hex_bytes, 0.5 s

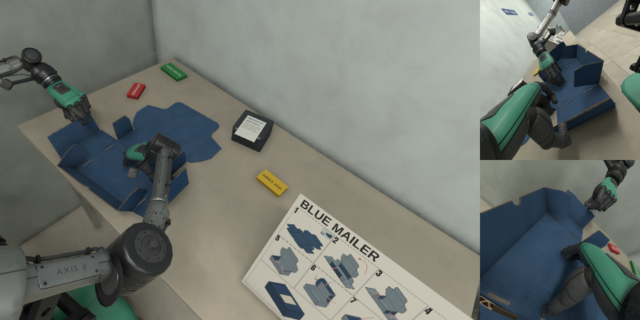R -224 761 551, -2 100 3, -84 -4 54, 96, tips 15 -14 122, 21 106 124, 4 106 126, -13 107 122, -28 105 102. L -440 704 686, 22 97 -14, -83 26 49, 24, tips 17 -20 105, 16 -76 107, 6 -44 74, -10 -40 66, -22 -39 60. Base. Camera 775, 10 76 64, 99 -13 0

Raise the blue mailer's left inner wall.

8047F77FF8008008000008008008008008008008097FE7F480080080080080080081C58F8FFA217F27F3B5D7EF824812800800800800800800800800800800800800800800800
